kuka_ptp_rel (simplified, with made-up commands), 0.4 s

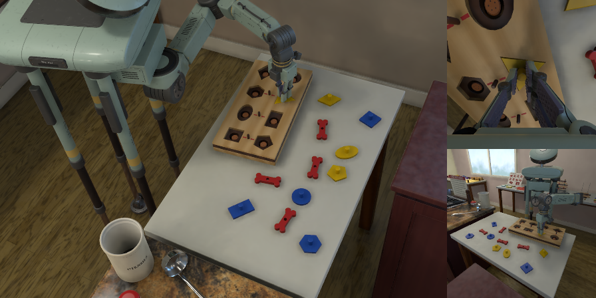R joints -79 102 75 121 -108 -96 78, 603 110 67, 0 0 -100, 84 -54 0, 13. Torso joints 619. Base. Camera 850 -1255 1501, -22 59 -78, 97 22 -10

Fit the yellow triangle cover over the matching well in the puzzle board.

PTP_REL {A1 0.02, A2 0.02, A3 0.14, A4 -0.03, A5 0.00, A6 0.12, A7 0.05}
GRIP(27.4)
